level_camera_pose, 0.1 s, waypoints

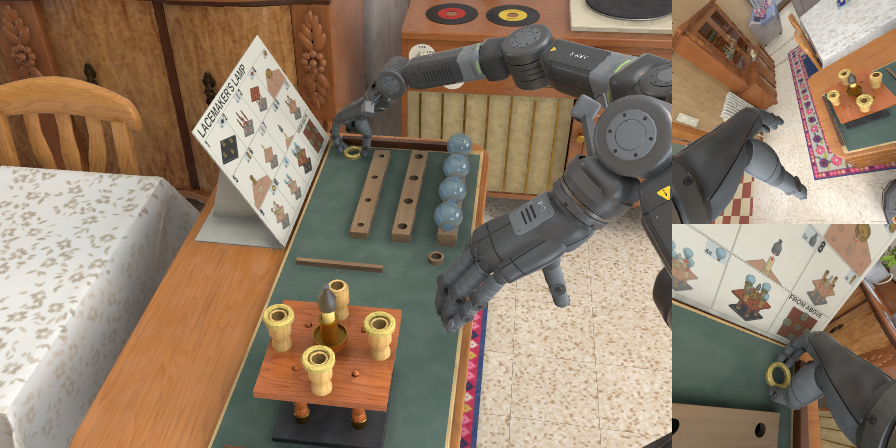R -18 967 1526, 0 100 0, -89 0 46, 38, tips 15 20 124, 24 73 126, 6 73 125, -10 40 61, -21 39 55. L 140 562 581, 0 100 0, 100 0 4, 96, tips 15 12 123, 21 -106 124, 4 -106 125, -13 -107 122, -28 -104 102. Base. Camera 994, -4 61 79, 100 6 0
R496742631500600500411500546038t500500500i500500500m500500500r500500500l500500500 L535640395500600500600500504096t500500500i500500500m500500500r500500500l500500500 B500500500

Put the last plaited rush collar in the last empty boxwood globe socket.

R495742631500600499411501546025t501508499i500495499m500496499r500500498l501500499
